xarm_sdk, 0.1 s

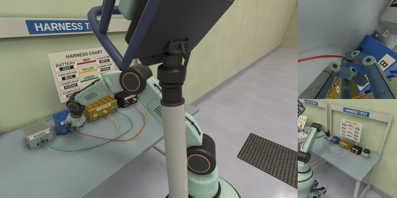R 607 230 47, 44 1 -90, 90 0 44, 14, tips 0 28 101, 8 -1 146, -9 -1 146. Base. Camera -201 460 638, 61 -64 -46, -71 -70 2
arm.set_servo_cartesian([606.7, 229.6, 47.1, 154.1, -0.5, 90.3])
arm.set_gripper_position(86)
arm.move_thumb(0.0, 28.2, 101.2)
arm.move_index(8.4, -1.3, 145.8)
arm.move_middle(-8.7, -1.4, 146.0)
base.move(0.0, 0.0, 0.0)

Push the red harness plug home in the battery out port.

arm.set_servo_cartesian([620.3, 230.2, 47.2, 153.9, -0.5, 90.3])
arm.set_gripper_position(114)
arm.move_thumb(0.0, 28.2, 102.2)
arm.move_index(-12.7, -3.0, 134.3)
arm.move_middle(11.4, -3.5, 135.4)
